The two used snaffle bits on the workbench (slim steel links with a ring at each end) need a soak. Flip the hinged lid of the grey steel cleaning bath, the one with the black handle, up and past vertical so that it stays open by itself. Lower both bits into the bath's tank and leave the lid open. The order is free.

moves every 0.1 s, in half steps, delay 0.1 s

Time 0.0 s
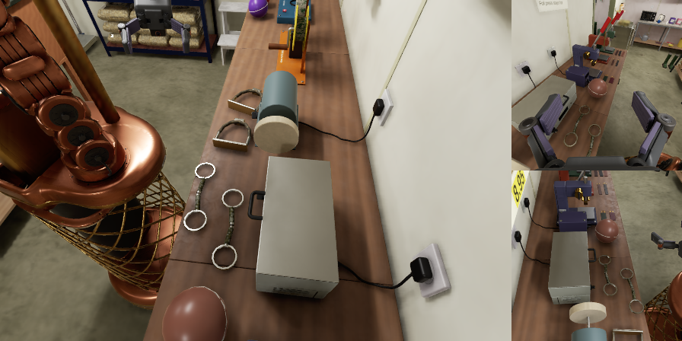C552 R450568374520524405403489477096e386529420

hold
R500504500
R500514500e500514500
R500526500e500528500
R500538500e500540500
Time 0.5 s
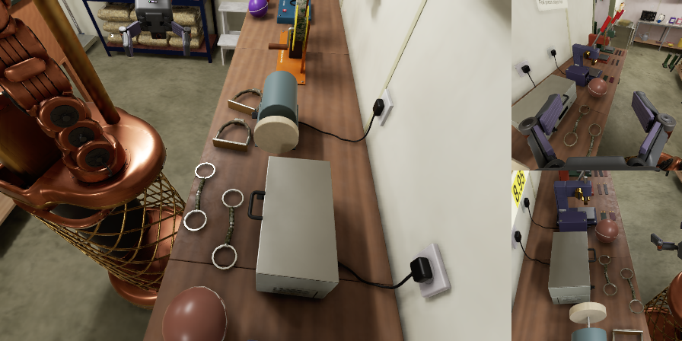C552 R450571374520524405403489477096e387532420

R500550500e501546502
R500554500e502548503
R500550500e501544502
R499540498e500540500
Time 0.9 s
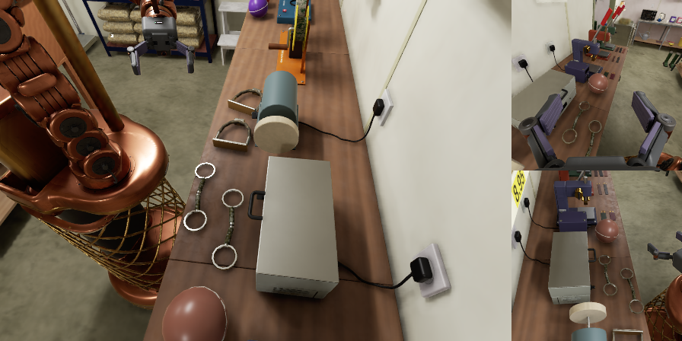C552 R450582374520524405403489477096e387542420

R500538500e499540498
R500542500e500542500
R502542499e500542500
R499540498e499540498
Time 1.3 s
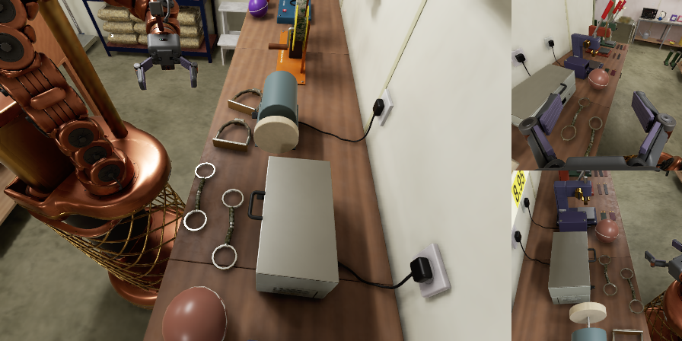C552 R450591374520524405403489477096e387550420

R500540500e499540498
R500540500e500540500
R500540500e500540500
R500536500e499538498
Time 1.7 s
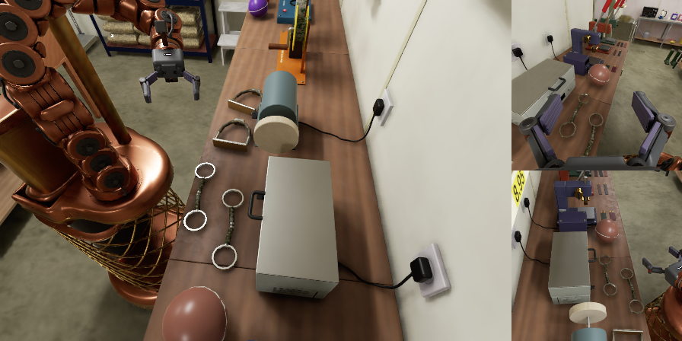C552 R450600374520524405403489477096e387559420

R500526500e497534495
Re498520497
hold
hold
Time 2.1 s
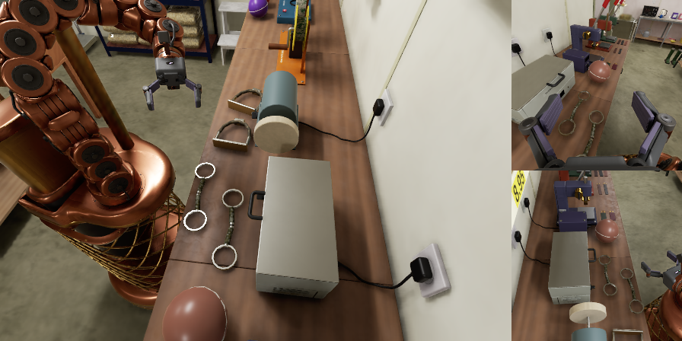C552 R450603374520524405403489477096e386564419

hold
hold
R506506491506500498460
R513510484514500496460e502494489
R524516470524502494460e506488480
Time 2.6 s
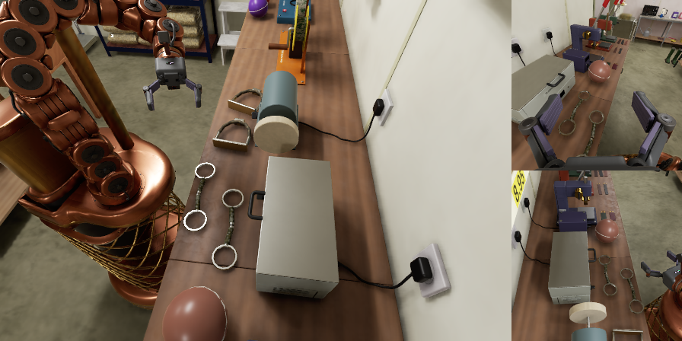C552 R451603373520527406403490477094e387563418

R532520462534502490460
R541526449542502487460
R545530444548500485460
R547532440552502485460
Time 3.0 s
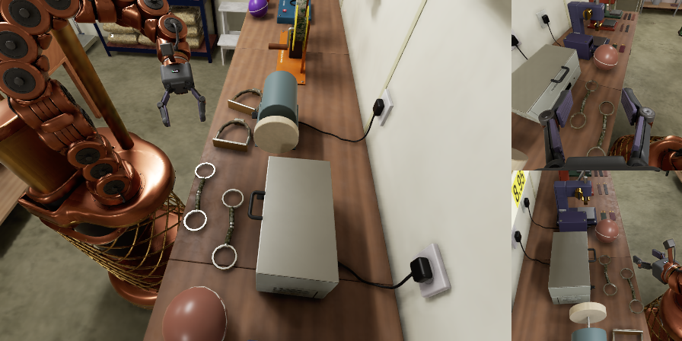C552 R459608364521549415402504478062e392557404

R550532441554500484464
R551532443552500485500
R551530443551500483500
R551530443551502483500
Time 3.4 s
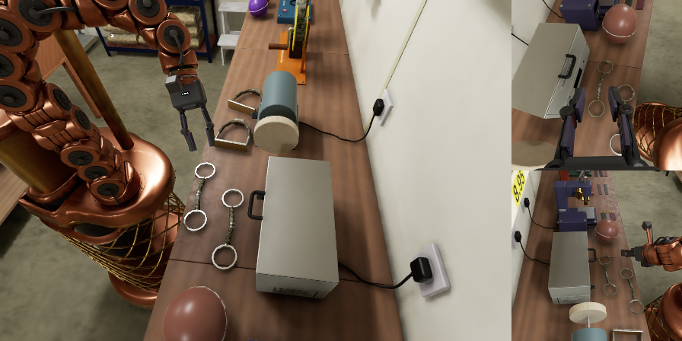C552 R470615351526575439403521485025e397552378

R551530443553502482500
R549530444553502482500
R548526445551502483500
R544524450545502485500
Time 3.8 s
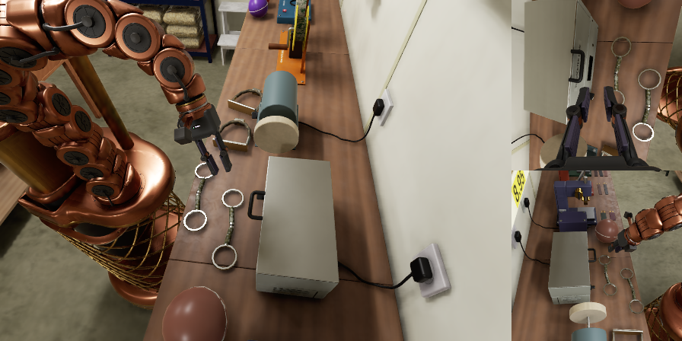C552 R480621339534589471407536499021e400558350

R538522459537500488500
R528514470527500490500
R518512481517500493500
R509506492
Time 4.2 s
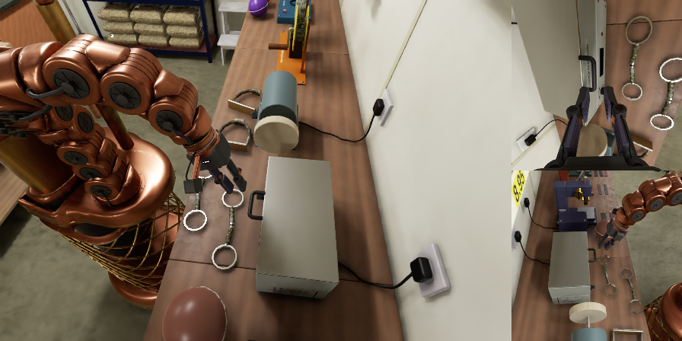C552 R487625331541591494409541509021e402565335

hold
R500498500
hold
hold
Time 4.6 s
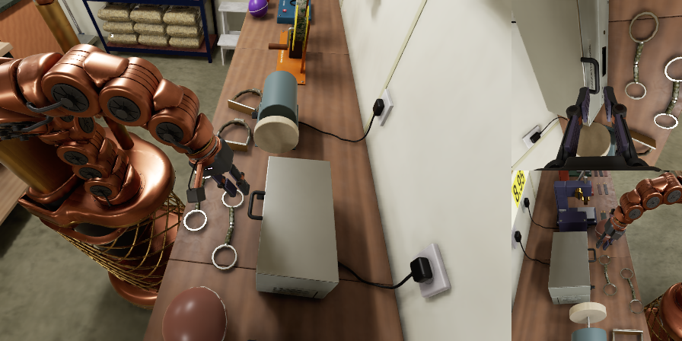C552 R488625330542591495410542510021e402566335

hold
R506516498
R515534497
R524552496
R528560496
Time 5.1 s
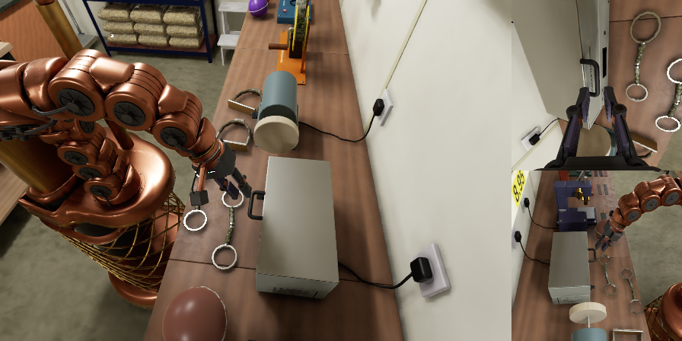C552 R490630330542591495410542510021e405568334

R525556498
R516544499
R512524500
R506510498
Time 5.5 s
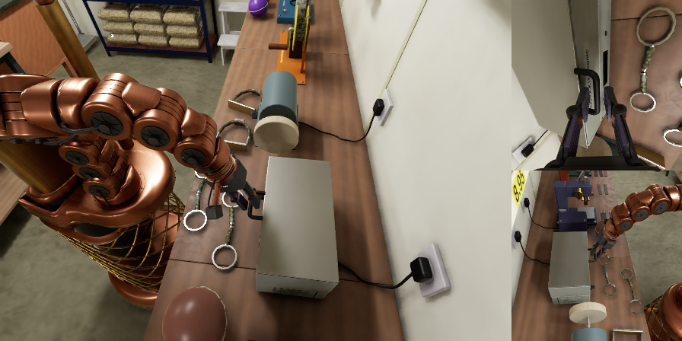C552 R495641329541591495410542510021e411572333

hold
hold
R500500500502500499479
hold
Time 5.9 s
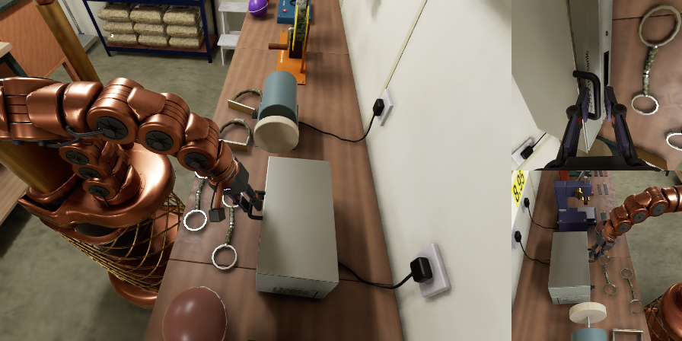C552 R495642329542591495410542510021e410572333

R500500500500500500500
hold
hold
hold
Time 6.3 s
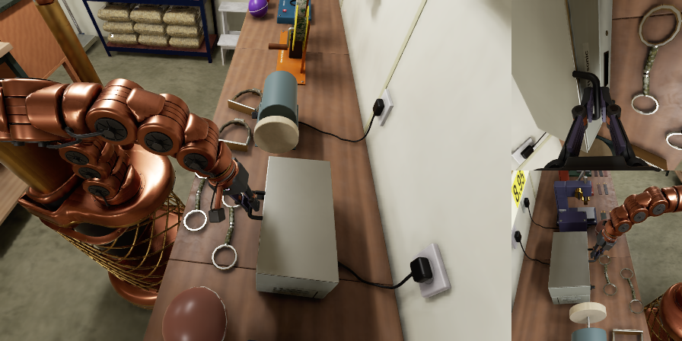C552 R495642329542591495410542510009e410572333

hold
hold
R502486499501502497500
R503470501499502496500
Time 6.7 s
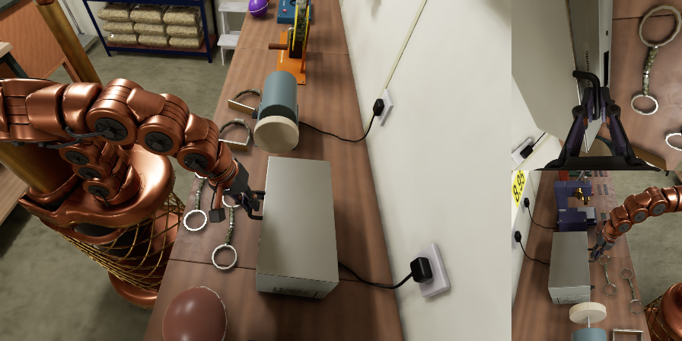C552 R495642329542591495410542510009e410572333

R507450500499502491500
R513434498498504487500
R522420497497504485500
R531414496496504483500
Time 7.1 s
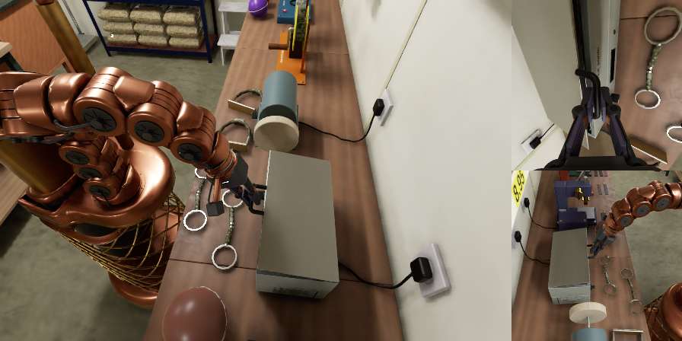C552 R497630329547588496412547509009e408568334

R542416494495504482500
R549422494495504482500
R559426492497504481500
R567430492497504481500
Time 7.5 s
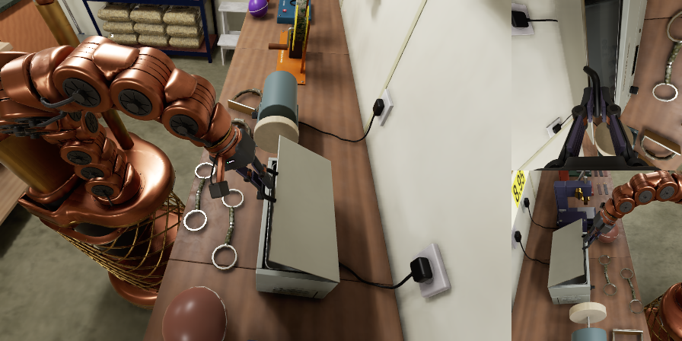C552 R505612328555583495417555509009e412563338

R574436492495502482500
R578444492495502482500
R583454491498502482500
R586460489498500482500
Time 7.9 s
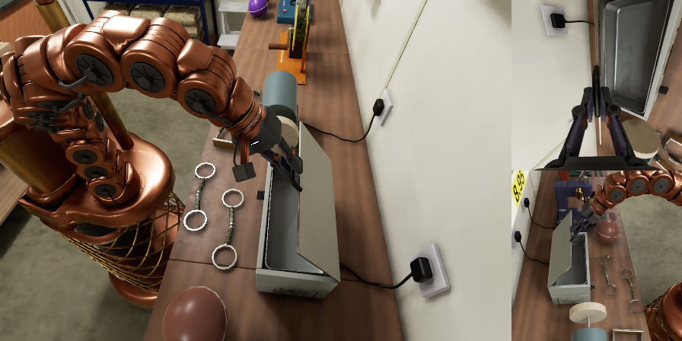C552 R520599327564577492424564509009e424562343

R587470491498500482500
R584478490496500483500
R580486491496498483500e574536528
R576492491496498483500e569538524
